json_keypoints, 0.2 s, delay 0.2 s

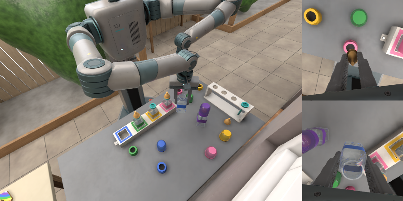R 562 17 176, 1 1 -100, -75 -66 -1, 51. L 403 168 143, 1 0 -100, 39 -92 0, 21. Base. Camera 865 -354 760, -55 33 -76, 61 79 -10
{"right": {"points": [561.2, 15.9, 296.0, 588.6, 40.4, 176.4, 535.2, -7.0, 175.7]}, "left": {"points": [402.5, 167.8, 263.3, 411.2, 149.4, 143.3, 395.5, 186.9, 143.3]}, "base": [0.0, 0.0, 0.000]}

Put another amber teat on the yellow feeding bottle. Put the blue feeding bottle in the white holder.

{"right": {"points": [531.7, -94.7, 347.2, 550.2, -67.1, 227.1, 512.6, -123.3, 227.4]}, "left": {"points": [418.8, 68.3, 325.1, 426.8, 50.6, 205.1, 412.1, 85.7, 205.0]}}
